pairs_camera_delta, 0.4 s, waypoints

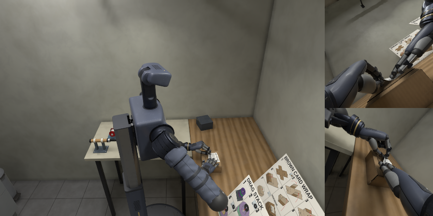R 301 442 1495, 21 68 71, 47 -70 54, 31, tips 55 104 75, 27 144 96, 4 155 100, -18 146 97, -40 123 85. L 330 323 1564, 84 54 6, -46 66 59, 0, tips 16 -43 124, 22 -53 125, 7 -50 124, -10 -43 56, -22 -41 51. Base. Camera 1192, -6 -85 -52

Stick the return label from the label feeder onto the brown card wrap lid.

R: position x=+0 y=+13 z=+7 rotation rx=-0.3 ry=+0.0 rz=+0.2 grip=-13 thumb thumb_x=+0 thumb_y=+0 thumb_z=+0 index index_x=+0 index_y=-1 index_z=+1 middle middle_x=+1 middle_y=-3 middle_z=+3 ring ring_x=+0 ring_y=-1 ring_z=+1 little little_x=+0 little_y=+0 little_z=+0 | L: position x=+0 y=+1 z=+1 rotation rx=-0.1 ry=+0.0 rz=+0.1 thumb thumb_x=-1 thumb_y=-31 thumb_z=-17 index index_x=-3 index_y=+18 index_z=-9 middle middle_x=-2 middle_y=+14 middle_z=-10 ring ring_x=+0 ring_y=+0 ring_z=+0 little little_x=+1 little_y=+1 little_z=+1 | base forward=+0 left=+0 turn_left=+0.0
